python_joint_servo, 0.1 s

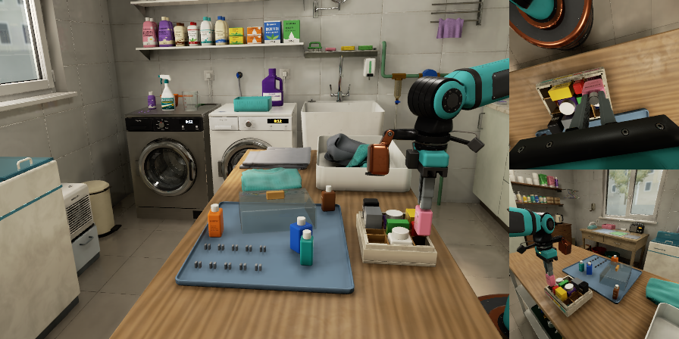R joints -36 -14 113 0 80 29, 428 263 961, 1 0 -100, -12 99 0, 17. Base. Camera 541 1150 1293, 28 -91 -29, -96 -29 -3
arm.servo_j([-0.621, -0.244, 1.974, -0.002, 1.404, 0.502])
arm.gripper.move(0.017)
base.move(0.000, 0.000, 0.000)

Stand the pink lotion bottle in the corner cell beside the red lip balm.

arm.servo_j([-0.622, -0.240, 2.017, -0.002, 1.357, 0.503])
arm.gripper.move(0.010)
